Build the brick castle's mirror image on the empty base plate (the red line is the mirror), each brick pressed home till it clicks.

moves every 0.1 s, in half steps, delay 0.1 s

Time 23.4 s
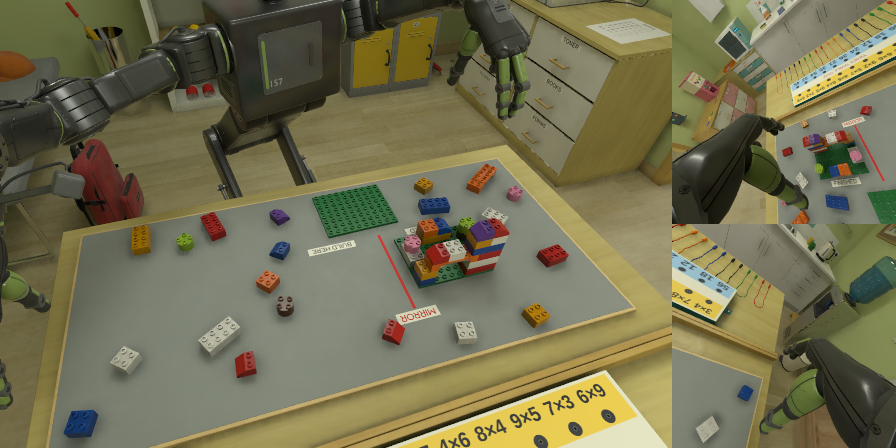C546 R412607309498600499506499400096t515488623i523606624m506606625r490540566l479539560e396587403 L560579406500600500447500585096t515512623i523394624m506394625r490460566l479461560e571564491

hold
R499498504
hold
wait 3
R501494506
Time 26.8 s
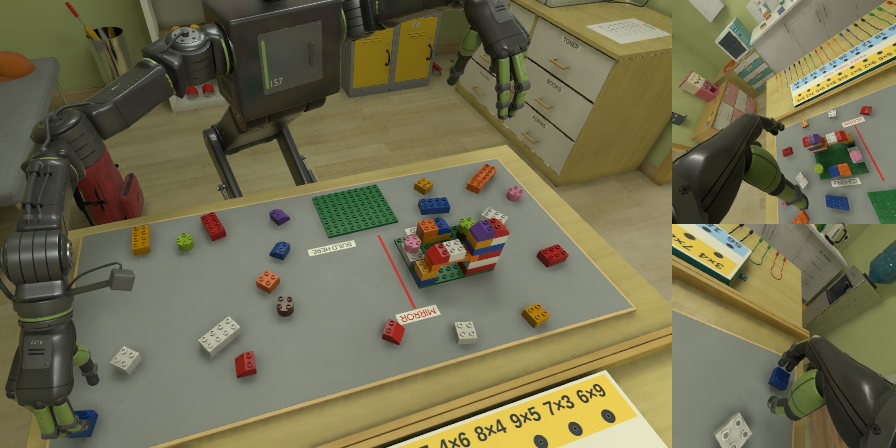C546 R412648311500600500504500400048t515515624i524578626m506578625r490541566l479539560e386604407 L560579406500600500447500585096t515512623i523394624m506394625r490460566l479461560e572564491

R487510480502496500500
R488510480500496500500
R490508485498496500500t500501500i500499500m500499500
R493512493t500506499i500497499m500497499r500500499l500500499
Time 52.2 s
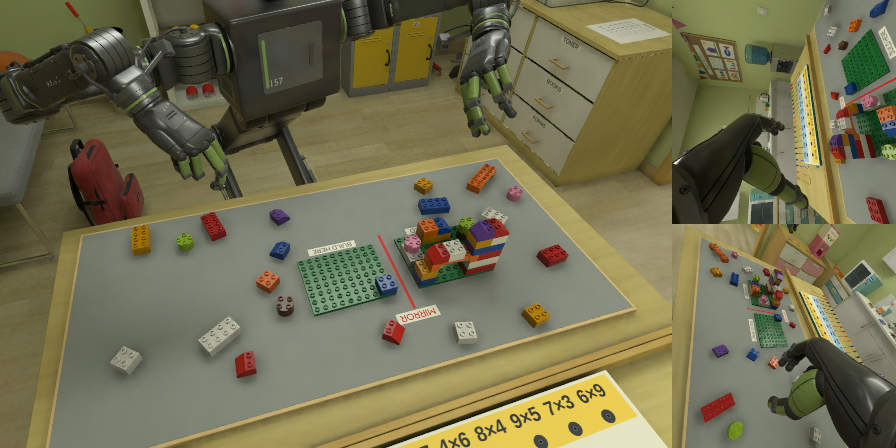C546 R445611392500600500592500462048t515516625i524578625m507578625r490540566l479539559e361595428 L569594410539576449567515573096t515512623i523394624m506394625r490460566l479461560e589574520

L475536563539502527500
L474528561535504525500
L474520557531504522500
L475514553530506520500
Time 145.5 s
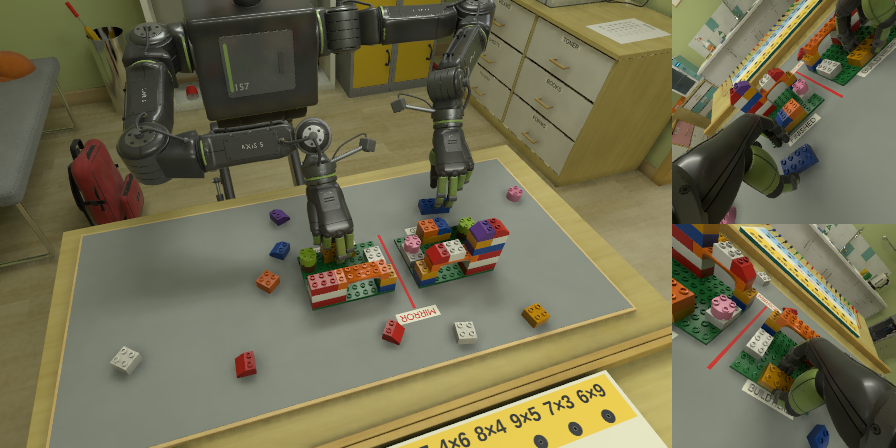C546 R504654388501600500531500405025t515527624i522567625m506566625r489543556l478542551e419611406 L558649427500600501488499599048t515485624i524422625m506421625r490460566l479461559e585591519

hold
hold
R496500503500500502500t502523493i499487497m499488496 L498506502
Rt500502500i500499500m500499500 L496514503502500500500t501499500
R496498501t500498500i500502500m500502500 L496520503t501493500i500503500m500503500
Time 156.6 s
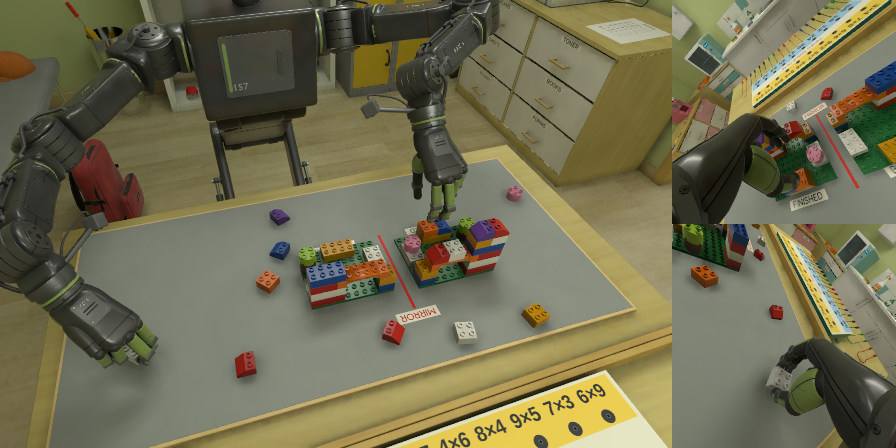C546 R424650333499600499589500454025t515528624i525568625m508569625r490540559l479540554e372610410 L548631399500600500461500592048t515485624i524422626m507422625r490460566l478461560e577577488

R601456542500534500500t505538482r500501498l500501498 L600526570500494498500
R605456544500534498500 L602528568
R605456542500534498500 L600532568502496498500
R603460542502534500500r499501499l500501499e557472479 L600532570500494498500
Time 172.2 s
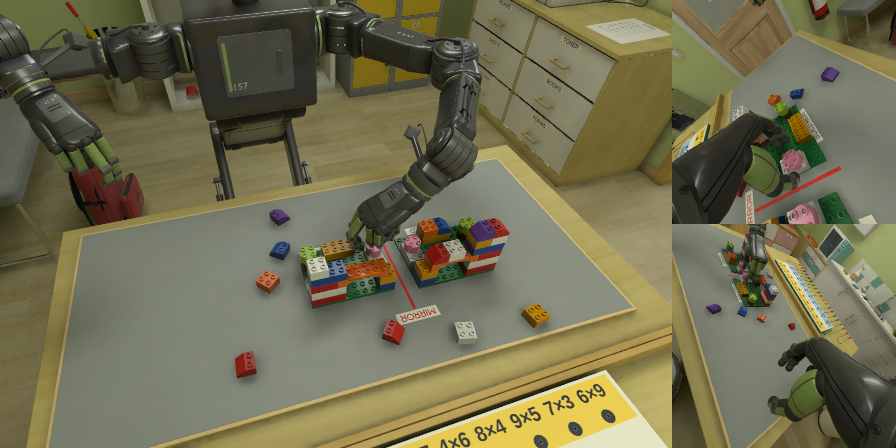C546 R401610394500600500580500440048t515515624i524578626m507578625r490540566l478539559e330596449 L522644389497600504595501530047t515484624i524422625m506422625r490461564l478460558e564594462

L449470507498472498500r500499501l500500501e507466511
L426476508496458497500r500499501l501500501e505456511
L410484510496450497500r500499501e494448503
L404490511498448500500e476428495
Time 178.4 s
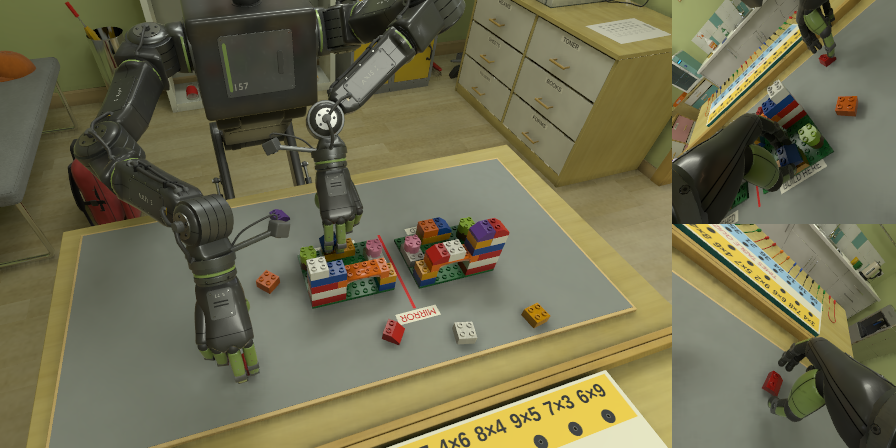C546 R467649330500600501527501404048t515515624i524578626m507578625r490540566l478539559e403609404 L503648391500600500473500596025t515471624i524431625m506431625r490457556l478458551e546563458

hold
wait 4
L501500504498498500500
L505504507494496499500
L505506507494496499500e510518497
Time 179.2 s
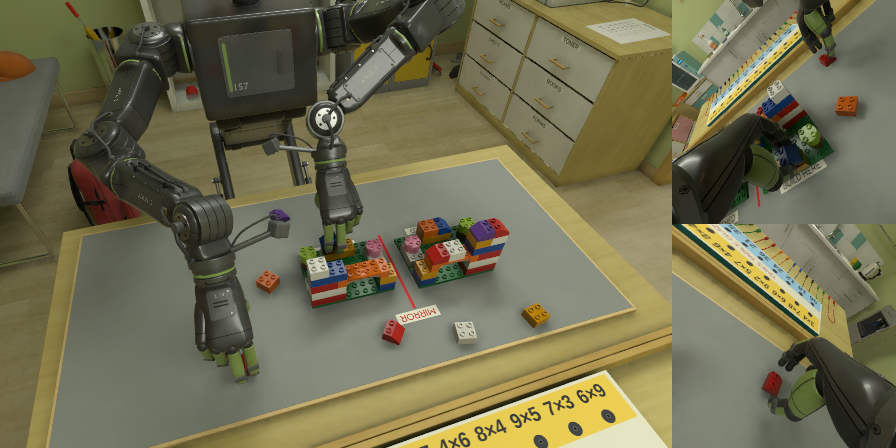C546 R467649330500600500527500404048t515515624i524578626m507578625r490540566l478539559e403609404 L503648391500600500473500596025t515471624i524431625m506431625r490457556l478458551e547563458

L501504504e514524498
L502504502498498500500e507520495
L502504502
L500502500t505462482i497522492m500520491
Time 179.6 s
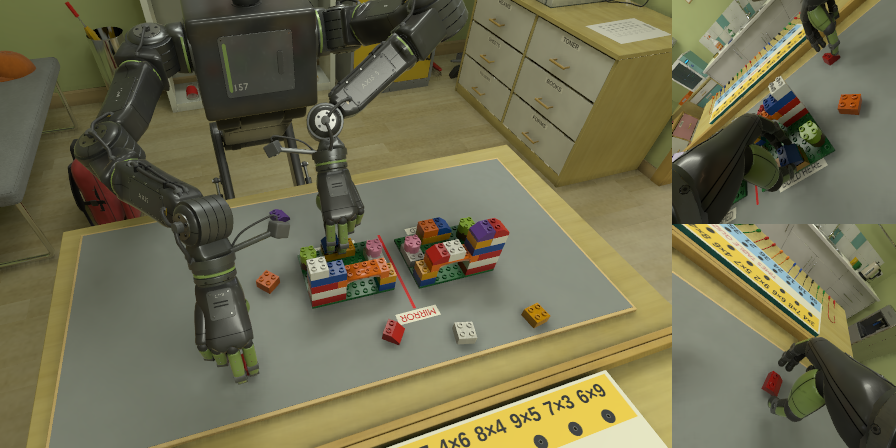C546 R467649330500600500527500404048t515515624i524578626m507578625r490540566l478539559e403609404 L504650392501600497470503595025t515471624i524432625m506431625r490457556l478458551e549566458

L500504498
L502502498
L504502503
L503502506
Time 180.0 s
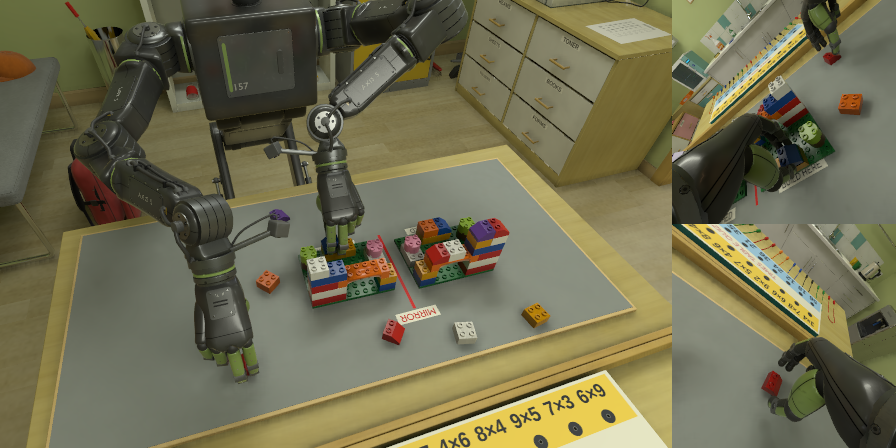C546 R467649330500600500527500404048t515515624i524578626m507578625r490540566l478539559e403609404 L504650392501600497470503595025t515472624i524432625m507432625r490457556l478458551e549567457

L499502508
L495502507
L492502503
L492504501
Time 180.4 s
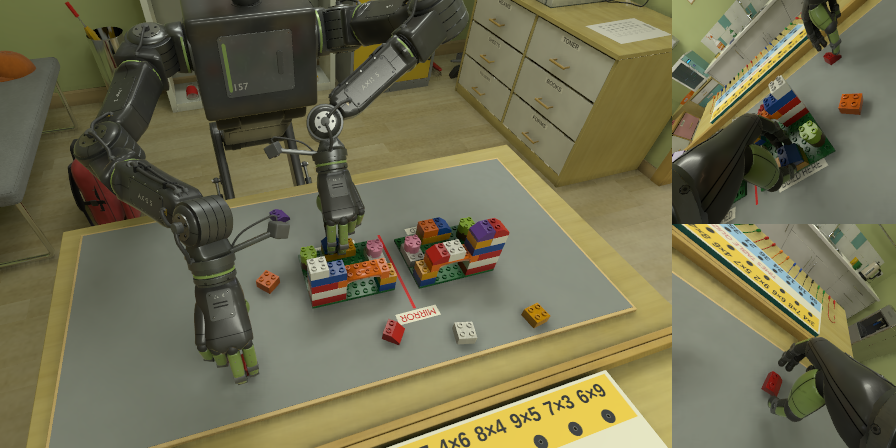C546 R467649330500600501527500404048t515515624i524578626m507578625r490540566l478539559e403609404 L504651392501600496470504595025t515472624i524432625m507431625r490457556l478458551e549567458

L498508502
L499512504
L499516506
L499518506
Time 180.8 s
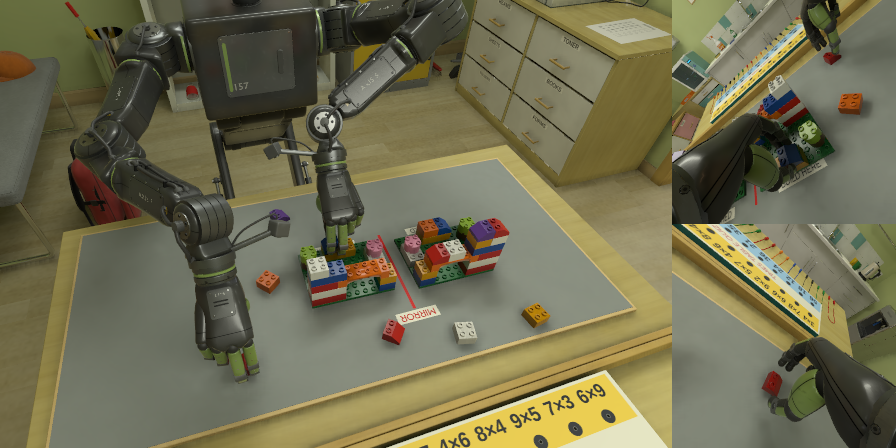C546 R467649330500600500527500404048t515515624i524578626m507578625r490540566l478539559e403609404 L504651392501600496470504595025t515472624i524432625m507432625r490457556l478458551e549568457

L499520506
L497524508
L500498500500500500500i497520494
L500498500502502500500
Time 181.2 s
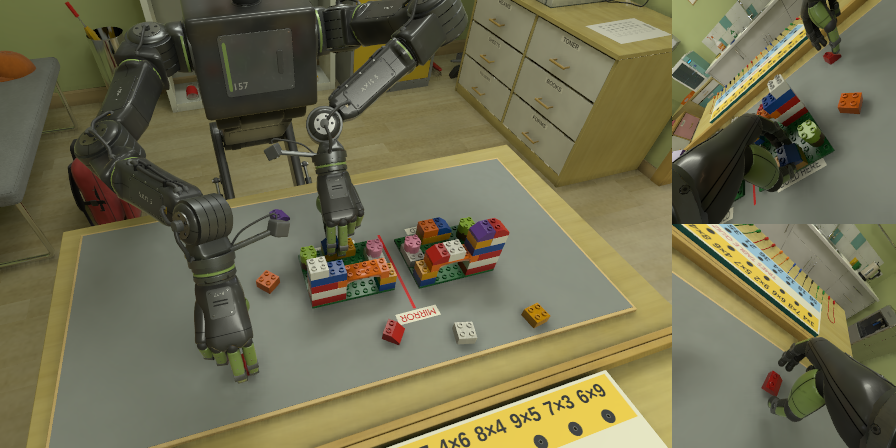C546 R466649330500600500527500404048t515515624i524578626m507578625r490540566l478539559e403609404 L504652392501600495470505595025t515471624i524431625m507431625r490457556l478458551e549568457

hold
hold
hold
hold
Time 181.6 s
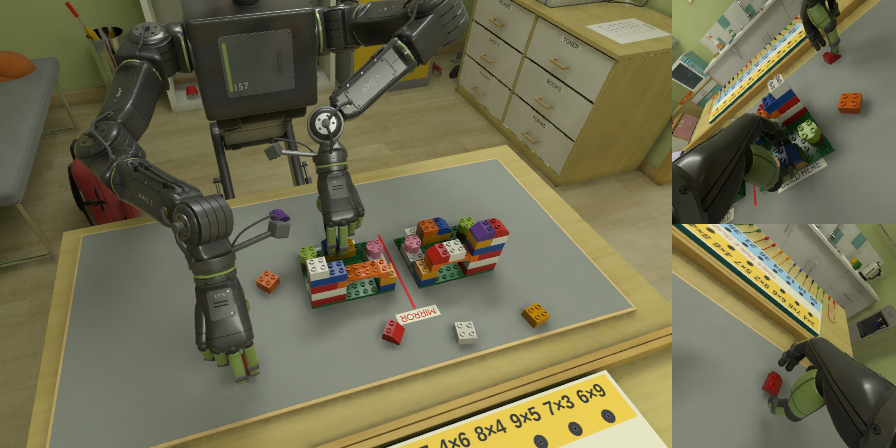C546 R467649330500600500527500404048t515515624i524578626m507578625r490540566l478539559e403609404 L504651392501600496470504595025t515471624i524431625m507431625r490457556l478458551e550568457

R498504500500502502500 L497500504t504466485i497519494m499518493
R498512500t500501501i500499500m500499500 Lt502483495i499509498m499509497
R500518500500502502500t500506500i500496499m500497499 L499498504t500501500i500499500m500499500
R498522502t500503500i500496500m500497500 L499494504t500503500i500497500m500498500
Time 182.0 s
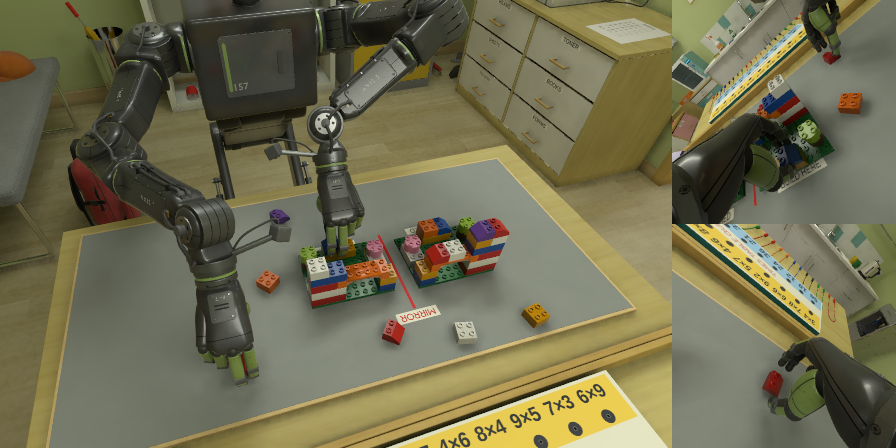C546 R466651329499600500526501404047t515516624i524578626m507578625r490540566l478539559e404609404 L504651392501600496470504595026t515472624i524431625m506430625r490457556l478458551e550568457

R500520502498502500500t501510498i499494499m500495499r500500499l501500499 L499488504t500504500i500496500m500496500
R500516502t500502500i500498500m500497500r500500501l501500500 L498478502t500504500i500498500m500498500r500501501l500500501
R499508504t500508499i500496499m500496499r500500499l500500499 L500470502t500507500i500495500m500495500r500501502
R499504504t499501501i500497501m500497501r500500501l500500501 L501466504t500509500i500495500m500495500r500503503l500501501
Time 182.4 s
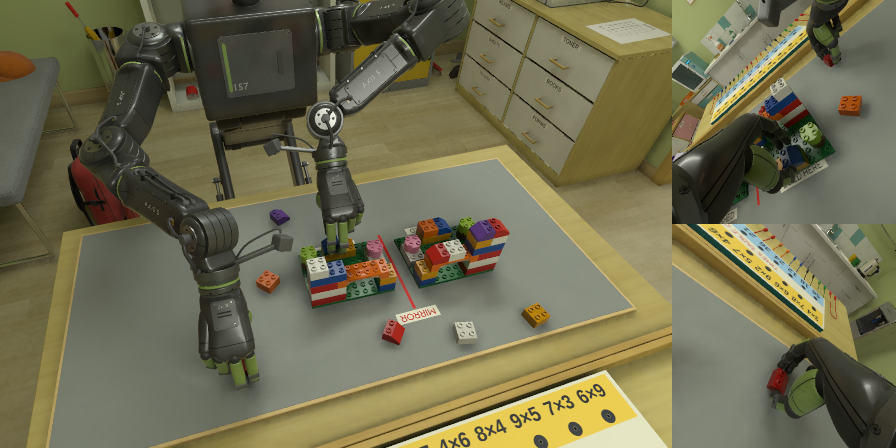C546 R466656329499600500525500403035t516523624i524573625m507573625r490540566l479539559e404612405 L503648392501600496471504596035t515476624i524427626m507426625r490458557l478458552e550567458

Rt500509501i500490501m500489501 L509462511500502500500r500502506l501503503
Ri500490501m500489501 L521460521502506498500r500500504l500501503
R500498502t501512497i499495498m499495498r500500499l500500499 L539458538502512498500t500502501r500500503l500501503e539474554
Rt503528488i498489495m499490493r500500497l500500497 L555456556500516498500r500500502l500500502e558476576
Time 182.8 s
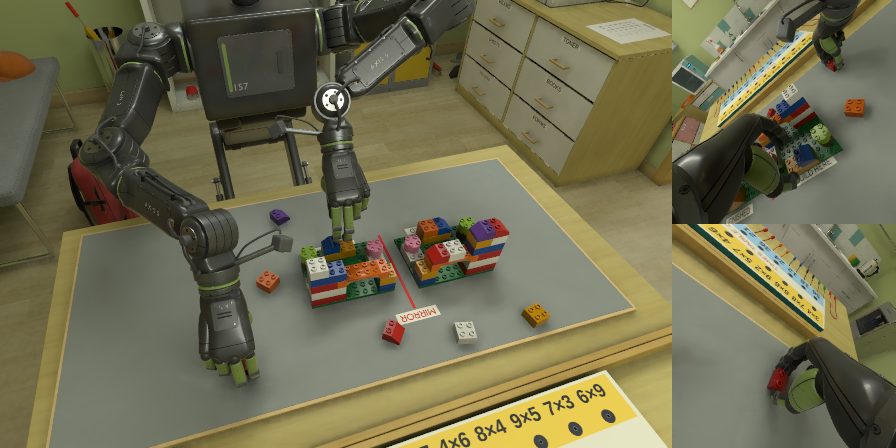C546 R466656329499600499525500403027t515525626i524567627m507568627r490540566l479539560e404612405 L507640395501600497474503596047t515484624i524422626m507422625r490459562l478460555e553563463

Rt504538482i498485493m499486491l501500497 L568452568500520498500r500501503e570486596
Ri498483494m499484492r500500497 L573450572502522498500r500500502l501500502e574502609
R500494502t504537483i497477493m499479492r500500497l501501498 L575452575502522498500r500500502e579532615
R500486502l501500498 L577452575502522498500e571544620
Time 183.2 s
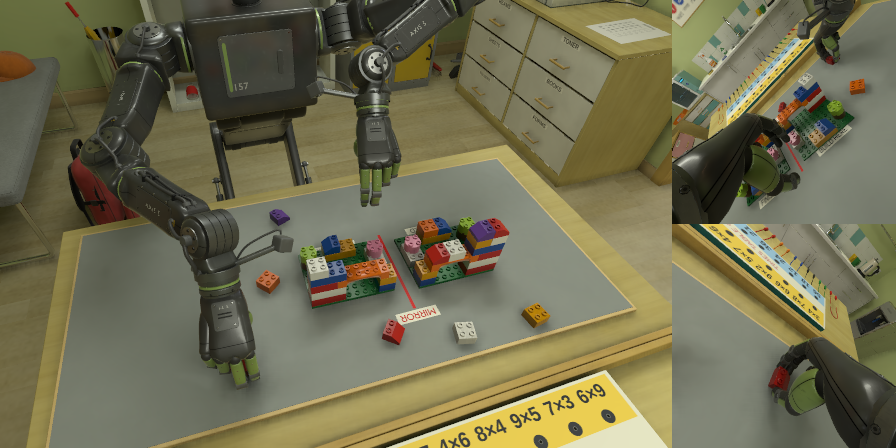C546 R466656329499600500525500403025t515529623i524570625m506570625r490540563l479539557e404612405 L521630410501600498489502599048t515485625i524422626m507422625r490460565l478461557e567560484

R498470502r500500497l500500498 L579454575504522499500r500500501l500500502
R499452504r500500497l500500498 L577454575504520499500
R506436513500498500500 L575456575502520498500
R518426529500494500500r500501497l500501498 L573460574504522499500
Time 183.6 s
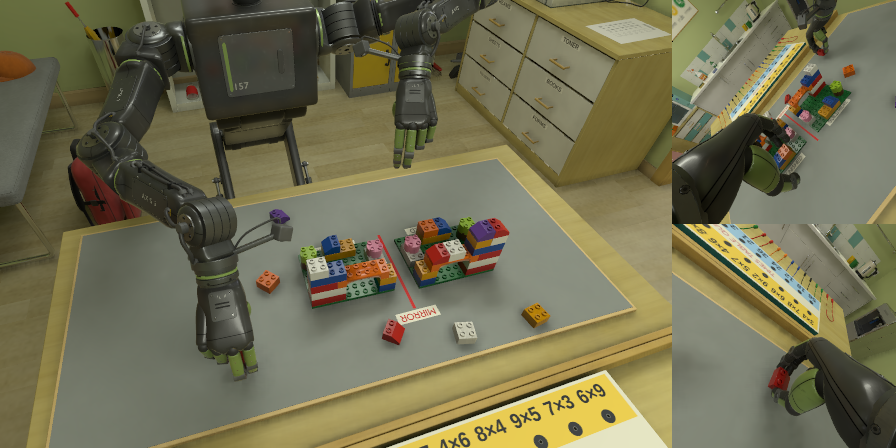C546 R467648330499600500525500403025t515529624i523569626m506569625r490540559l479540554e404609404 L537621427500600499507501600048t515485625i524422626m507422625r490460566l478461559e580571511

R536418551500488500500 L571464574504522497500
R549418571502486500500 L568468568504520499500
R559424587502482498500r500501499l500501498e510466497 L557474558504516499500
R564432593500480498500e512470500 L545480544504512499500
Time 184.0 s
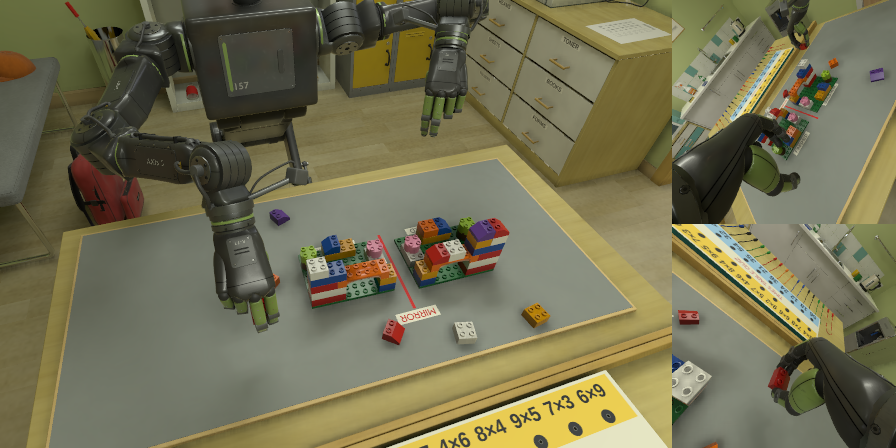C546 R476631342499600500534500406025t515529624i523569626m506569625r490541557l478541552e404603404 L551614442500600499523501597048t515485625i524422626m507422625r490460566l478461559e583586530

R564450593500480500500e522478501 L527486528502508498500
R561468589502482500500r499502499 L512492514
R551484575502484498500 L503494504502502498500
R539494558502488498500
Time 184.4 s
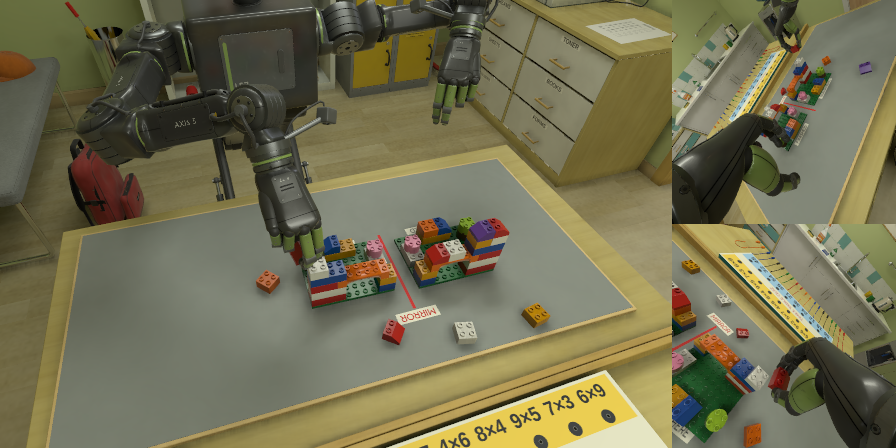C546 R489622360499600500546500411025t515529624i523569626m506569625r490542556l478542551e408598404 L556612447500600500529500596048t515485625i524422626m507422625r490460566l478461559e583592535

R523500537502492500500 L496498501500500500500
R510500519500496500500 L498498502
R503500508
hold
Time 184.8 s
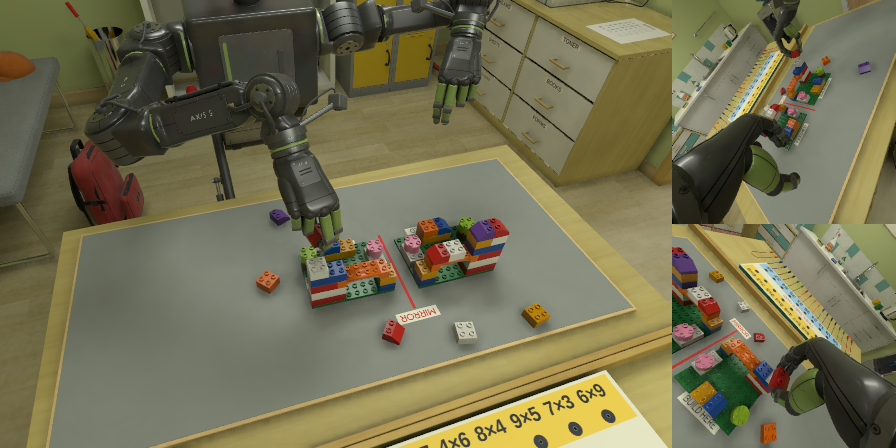C546 R495622369500600500552500415025t515529624i523569626m506569625r490543556l478542551e411598404 L557612447500600500529500596048t515485625i524422626m507422625r490460566l478461559e583592535

hold
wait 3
R496496501 L494498501
R494496499 L492498501
hold
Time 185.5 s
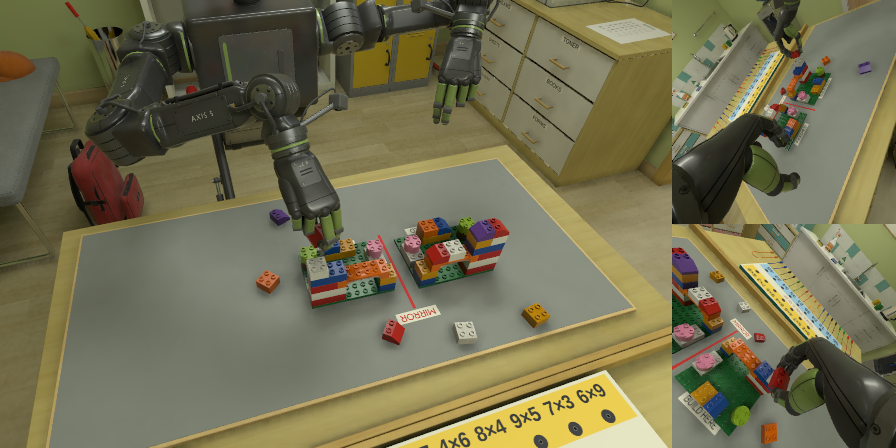C546 R495622369500600500552500415025t515529624i523569626m506569625r490543556l478542551e412598404 L556612447500600501529500596048t515485625i524422626m507422625r490460566l478461559e583592535

hold
hold
B500502498
B498510490
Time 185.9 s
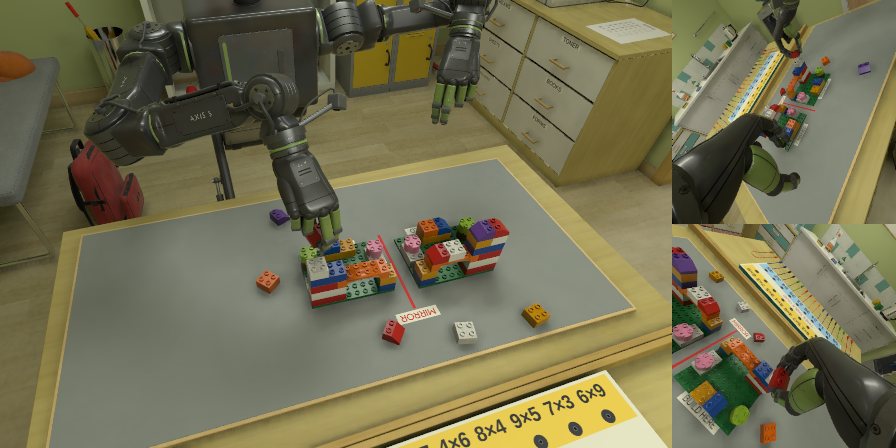C546 R495622369500600500552500415025t515529624i523569626m506569625r490543556l478542551e411598404 L556612447500600501529499596048t515485625i524422626m507422625r490460566l478461559e583592535

B496523478
Rt503537482 B494536466
B494545458
B493550454
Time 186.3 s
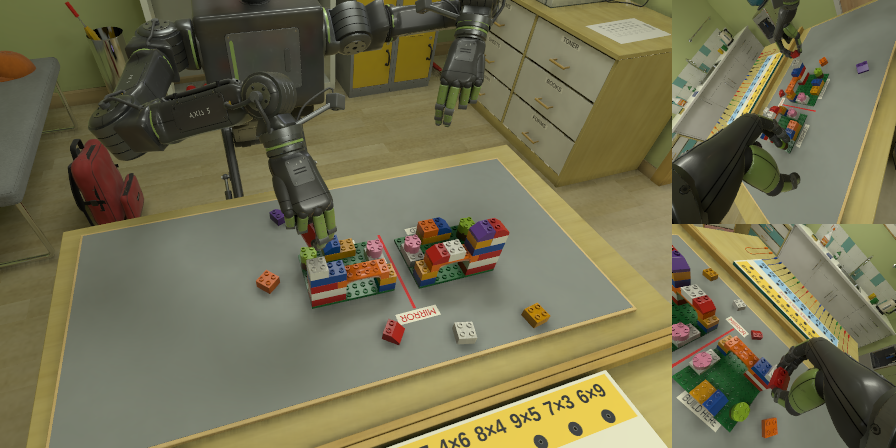C546 R493622370500600500547500411025t515529624i523569626m506569625r490543556l478542551e413598411 L559611444501600501535499594048t515485625i524422626m507422625r490460566l478461559e592592531

B493550454
B494546457
B495537464
B496526474
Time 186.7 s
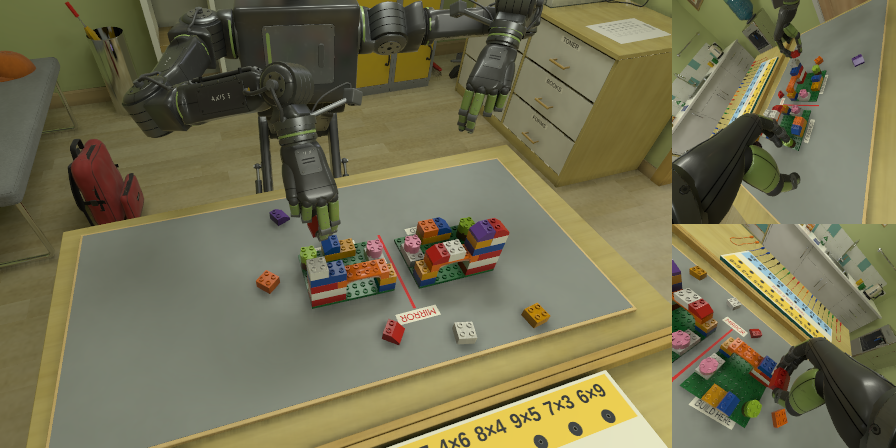C546 R496622375499600500535500406025t514528623i523568625m506569625r490543556l478542551e420598426 L570612440500600500546500589048t515485625i524422626m507422625r490460566l478461559e614592520

B498513486
hold
hold
hold
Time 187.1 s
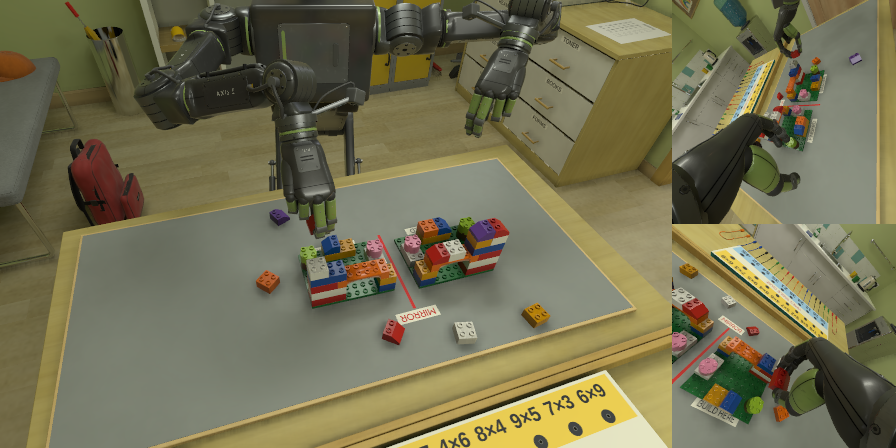C546 R495622376500600500529500404025t514528623i523568625m506569625r490543556l478542551e421599431 L573612436500600501552500585048t515485625i524422626m507422625r490460566l478461559e621591514

hold
hold
L502498502
hold
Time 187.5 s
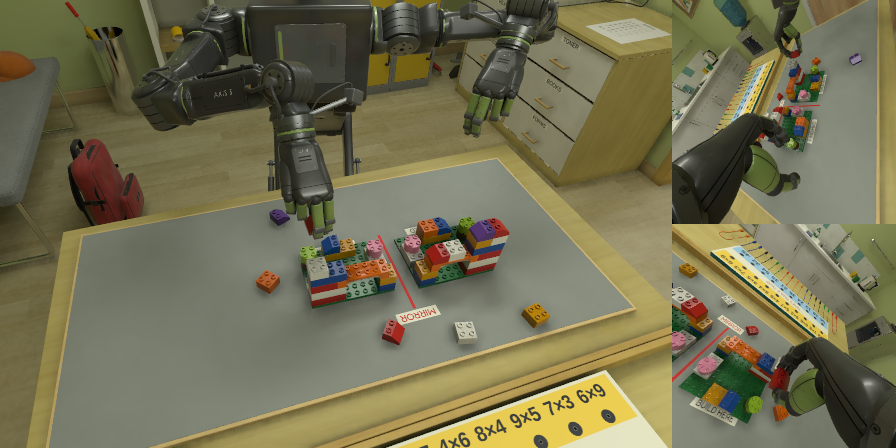C546 R494622376500600500529500404025t514528623i523568625m506569625r490543556l478542551e422598431 L573612436500600500552500585048t515485625i524422626m507422625r490460566l478461559e621592515

hold
hold
R498498500
R500506488
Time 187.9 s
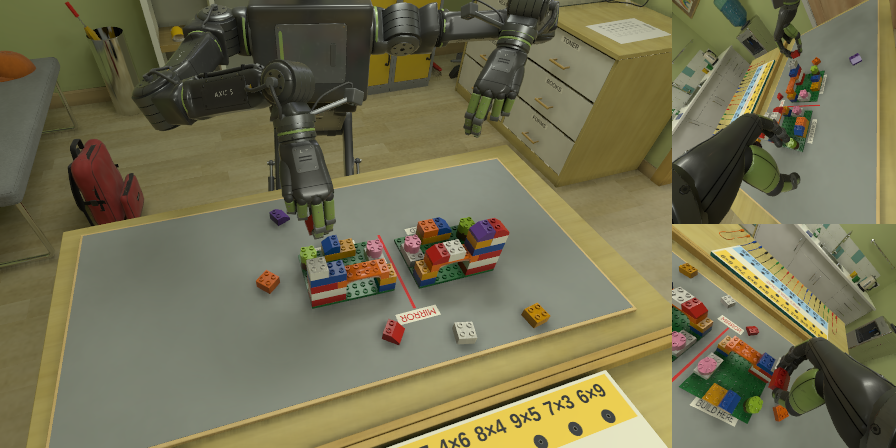C546 R494622376500600500529500404025t514528623i523568625m506569625r490543556l478542551e422598431 L573612436500600500552499585048t515485625i524422626m507422625r490460566l478461559e621592514

R499514474
R498518457500502500500
R497518449t505538483
R499514462
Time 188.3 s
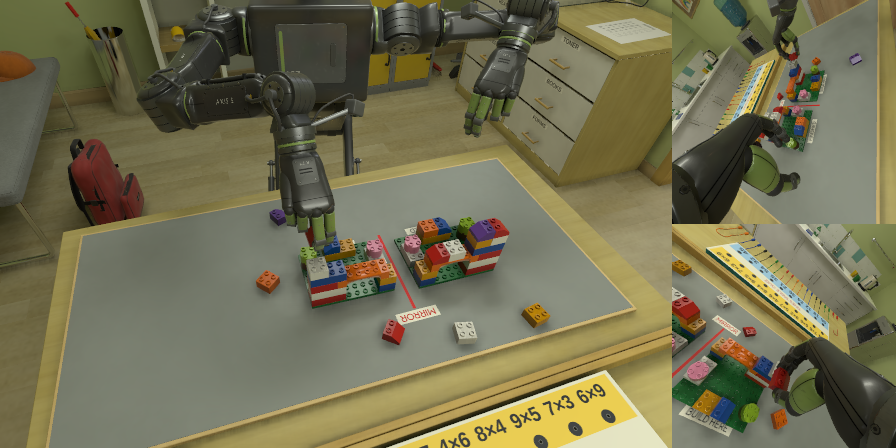C546 R494625370500600501528501404025t514528623i523568625m506569625r490543556l478542551e425599431 L573612436500600500552500585048t515485625i524422626m507422625r490460566l478461559e621592515

R499508478
R497500492
hold
hold
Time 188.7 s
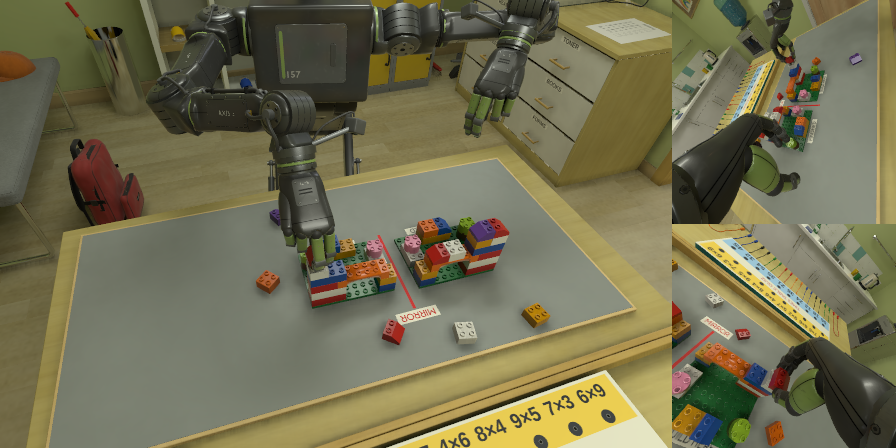C546 R495627364499600501528501404025t514528624i523568625m506569625r490543556l478542551e428600430 L573612436500600501552499585048t515485625i524422626m507422625r490460566l478461559e621592515

R498498502
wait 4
R498498500498502498500
R501502496496504497500
R503504494496506497500
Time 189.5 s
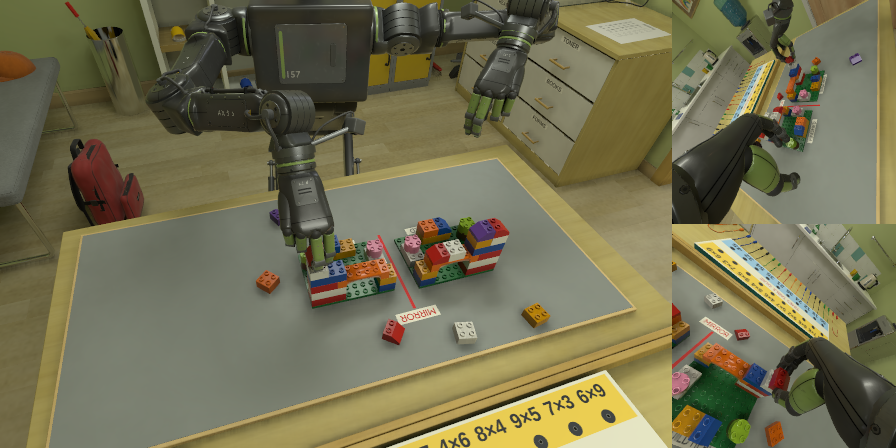C546 R494627364500600500528500404025t514528624i523568625m506569625r490543556l478542551e428600430 L573612436500600500552500585048t515485625i524422626m507422625r490460566l478461559e621592515

R503506496498506498500
R498506500
R498504502
R498502502
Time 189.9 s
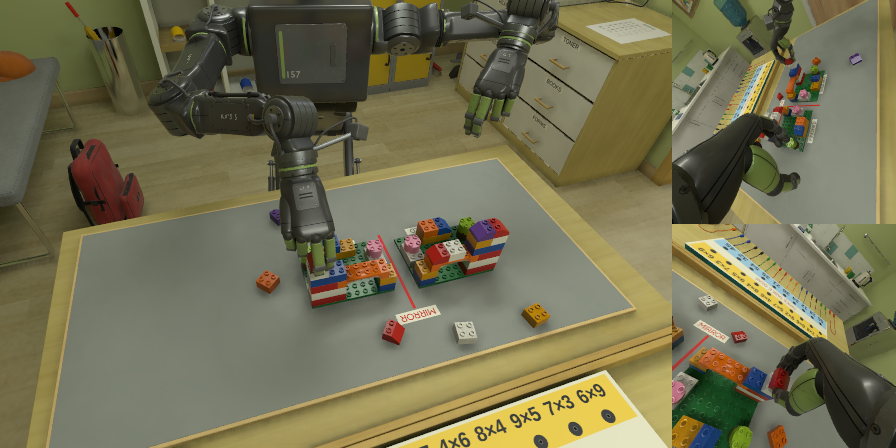C546 R495629362501600498524498403025t514528624i523568625m506569625r490543556l478542551e428601430 L573612436500600500552500585048t515485625i524422626m507422625r490460566l478461559e621592515

R498502502
R498504502
R498504500t506538483
R498504498
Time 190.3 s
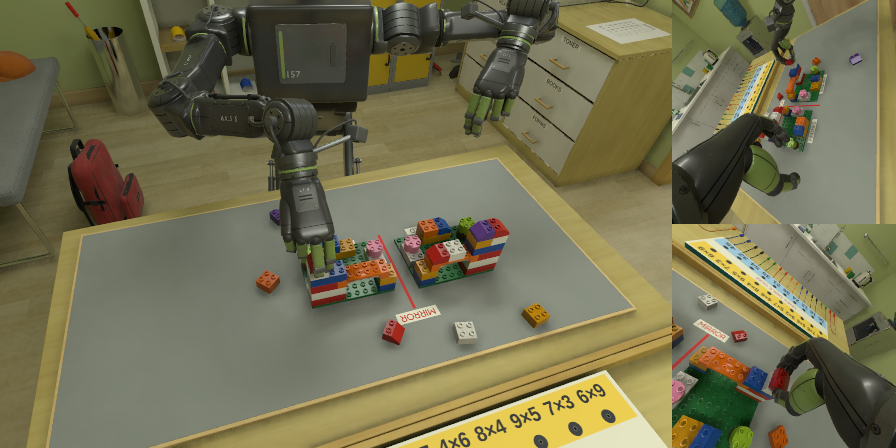C546 R495630362502600498524498403025t514528624i523568625m506569625r490543556l478542551e428602430 L573612436500600500552500585048t515485625i524422626m507422625r490460566l478461559e621592515

R496504499
R492504501
R493504505
R497504510500500500500
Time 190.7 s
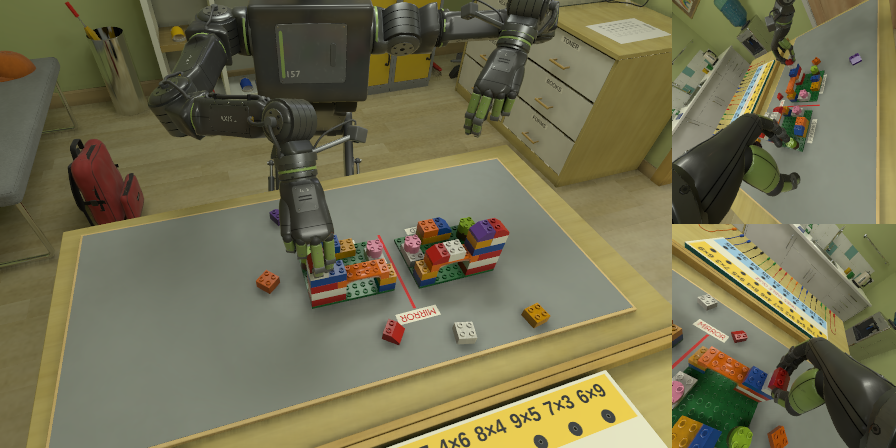C546 R495630362502600498524498403025t515528624i523568625m506568625r490543556l478542551e428602430 L573612436500600500552500585048t515485625i524422626m507422625r490460566l478461559e621592514

R501504508
R506504503
R504506501
R500510502
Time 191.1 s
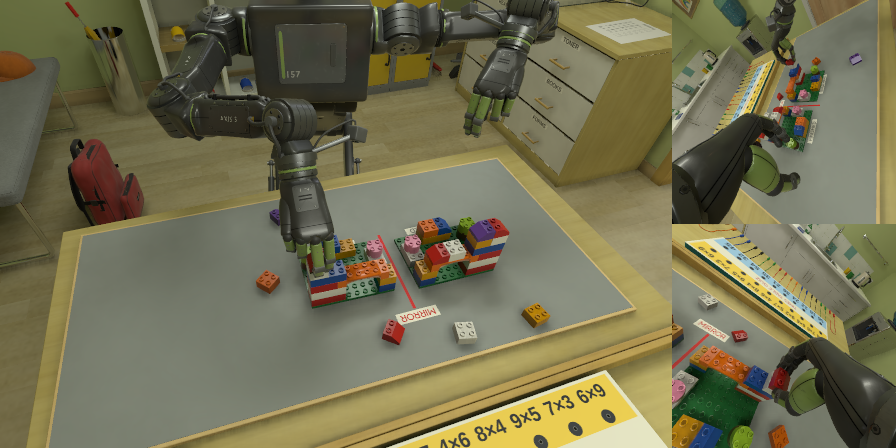C546 R495630362502600498524497403025t514528624i523568625m506568625r490543556l478542551e428602430 L573612436500600501552499585048t515485625i524422626m507422625r490460566l478461559e621592514

R497514504
R497518504
R497522504
R497524504
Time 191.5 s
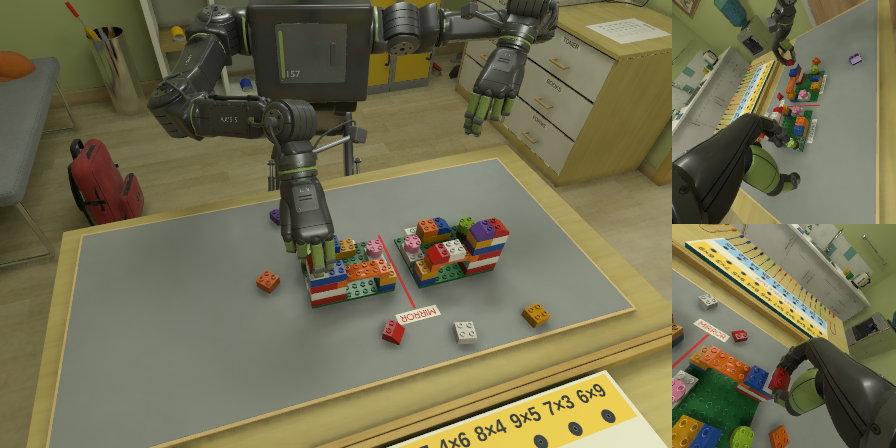C546 R495630363502600497524497403025t514528624i523568625m506568625r490543556l478542551e428603430 L573611436500600500552500585048t515485625i524422626m507422625r490460566l478461559e621592514

R497526506
R497530506
R498500500500500500500
R500498500502500500500
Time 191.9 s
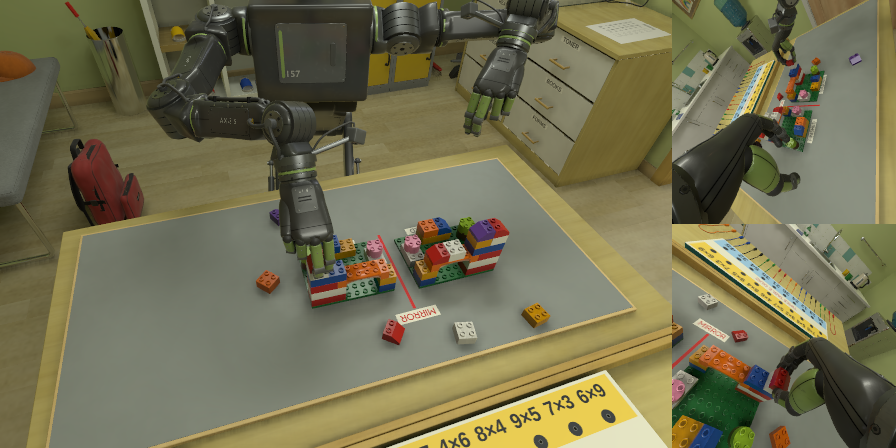C546 R495631363502600496524496403025t514528624i523568625m506568625r490543556l478542551e427603431 L573611437500600500552500585048t515485625i524422626m507422625r490460566l478461559e621592514

R500502500
hold
hold
hold
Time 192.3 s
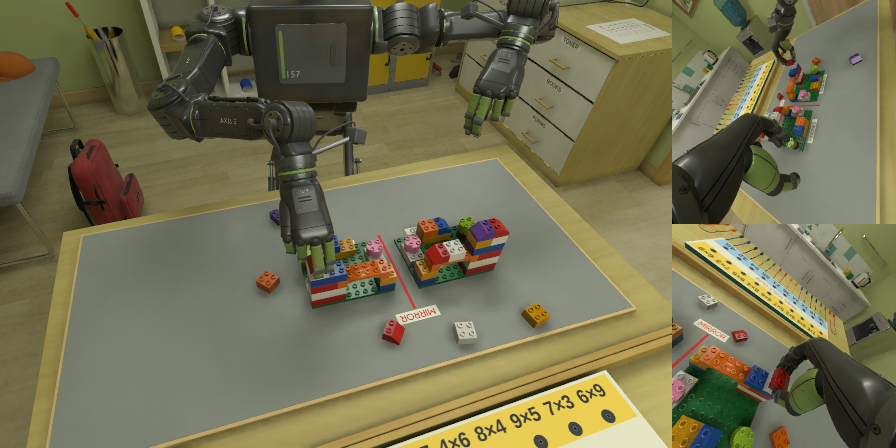C546 R495631362502600497524497403025t514528624i523568626m506568625r490543556l478542551e428603431 L573612436500600500552499585048t515485625i524422626m507422625r490460566l478461559e621592514

R500502502502500500500t504534486i498482494m499483493 L502500488500496500500
Rt502515496i499492498m500493498 L506500471500488500500
R498498502t500499500i500501500m500501500 L509502445500480500500
R498496502t500497500i500503500m500503500 L514504423498474500500
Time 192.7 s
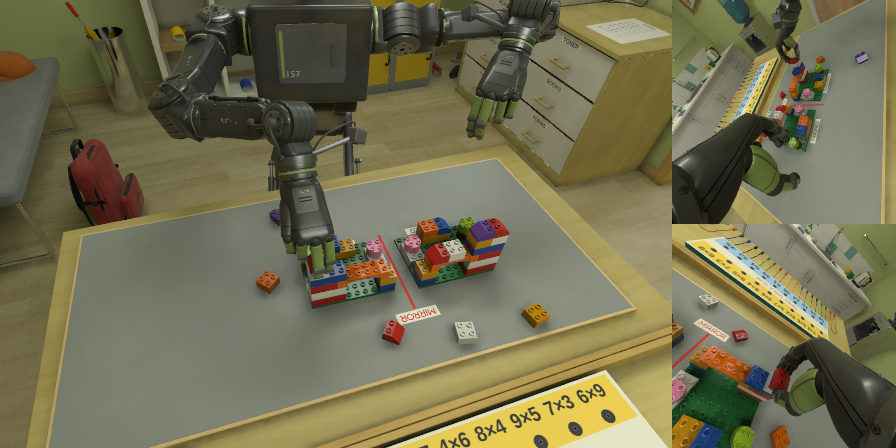C546 R495631362502600498524497403026t514528624i523568626m506568625r490543556l478542551e428603431 L574612433500600501548499587048t515485625i524422626m507422625r490460566l478461559e620590513

R498488502t500496500i500504500m500504500 L518508408498468500500
R500476502t500497500i500502500m500502500r500499501l500499501 L522510398498462500500e480448439
R500468502t501493500i500506500m500506500r500498502l500499502 L522512394498460500500e473446432
R496466503t501491500i500506500m500506500r500499504l500499503 L524512394498462500500e467454427
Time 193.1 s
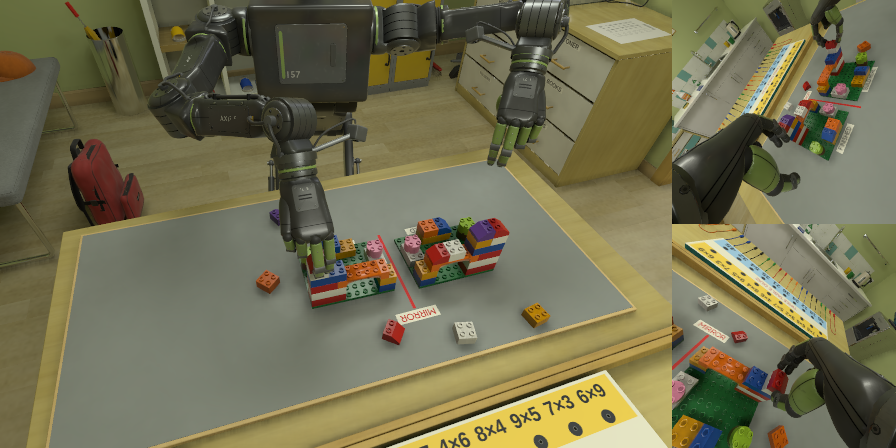C546 R495628362502600498524498403034t514523624i523572626m506572625r490543556l478542551e428601430 L578614413500600501526499597048t515485625i524422626m507422625r490460566l478461559e617580501

R487466510500498500500t501493500i501505500r500499503l501498506 L522518394498462500500e462464420
R473468521500496500500r500499506l501500504 L522524394496460499500
R451472536500494500500l500500503 L522530392496460499500e453496411
R433476548502492500500r500500504l500500502 L522534394498462500500
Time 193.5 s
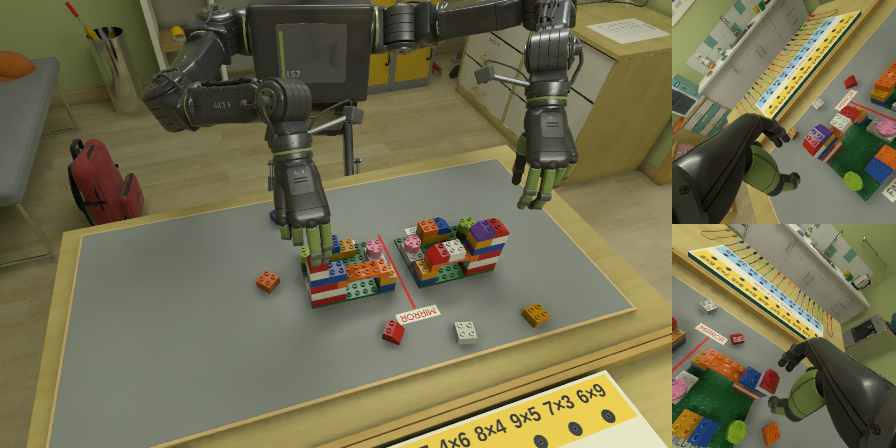C546 R493622364502600498526497403048t515515624i524578626m506578625r490541561l478540556e425598431 L585618389500600501496499600048t515485625i524422626m507422625r490460566l478461559e609571484

R420476558502488502500r500500502 L520542398498462500500
R413478565502486502500r500500502l501500501 L519548404498464500500
R408480568502488500500l501500501 L517558420498470500500
R408482568502488500500e408502540 L514564439498476500500
